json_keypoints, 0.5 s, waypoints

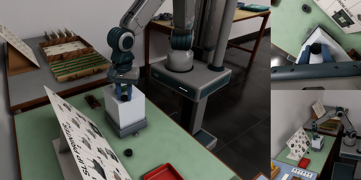R 527 123 192, 0 0 -100, 63 -78 0, 28. Base. Camera 853 615 610, -51 -66 -55, -78 62 -2
{"arm": {"points": [526.5, 123.2, 311.8, 511.7, 142.0, 191.7, 542.0, 104.6, 191.8]}, "base": [0.0, 0.0, 0.000]}

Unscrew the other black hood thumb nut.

{"arm": {"points": [526.4, 123.6, 312.7, 516.8, 125.2, 192.7, 537.0, 121.7, 192.8]}}
